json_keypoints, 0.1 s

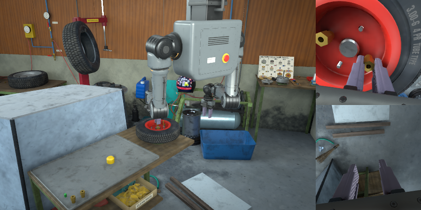R 300 -341 113, 1 0 -100, -98 -18 -1, 40. L 392 37 119, 0 -1 -100, 99 -12 0, 19. Base. Camera -940 876 837, 79 -50 -35, -54 -84 -1
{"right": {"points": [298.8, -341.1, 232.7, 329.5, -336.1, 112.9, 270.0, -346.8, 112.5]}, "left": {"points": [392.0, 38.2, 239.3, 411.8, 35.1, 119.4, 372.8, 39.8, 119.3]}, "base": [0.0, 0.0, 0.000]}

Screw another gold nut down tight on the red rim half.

{"right": {"points": [298.2, -340.1, 232.1, 328.8, -335.0, 112.3, 269.3, -345.7, 111.9]}, "left": {"points": [391.3, 38.9, 240.3, 404.4, 30.2, 120.4, 379.5, 47.3, 120.3]}, "base": [0.0, 0.1, 0.000]}
